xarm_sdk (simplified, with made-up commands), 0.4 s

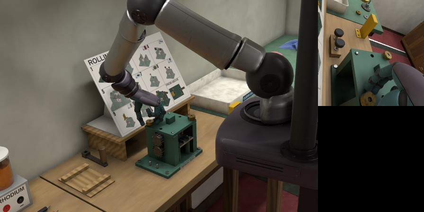R 502 -109 157, 0 1 -100, -72 -70 0, 34, tips 15 22 125, 24 71 126, 6 72 125, -10 40 66, -21 39 59. Camera -195 950 798, 48 -77 -42, -86 -50 -6
arm.set_servo_cartesian([502.1, -108.9, 156.7, -179.8, 0.2, -45.9])
arm.set_gripper_position(305)
arm.move_thumb(14.7, 22.1, 124.7)
arm.move_index(23.6, 71.4, 125.7)
arm.move_middle(6.3, 71.6, 125.2)
arm.move_ring(-9.7, 40.4, 65.9)
arm.move_little(-21.0, 39.4, 59.4)

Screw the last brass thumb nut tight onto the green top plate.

arm.set_servo_cartesian([502.4, -108.3, 157.2, -180.3, -0.2, 15.8])
arm.set_gripper_position(309)
arm.move_thumb(14.8, 21.6, 124.7)
arm.move_index(23.5, 71.3, 125.7)
arm.move_middle(6.3, 72.0, 125.3)
arm.move_little(-20.7, 39.4, 59.7)
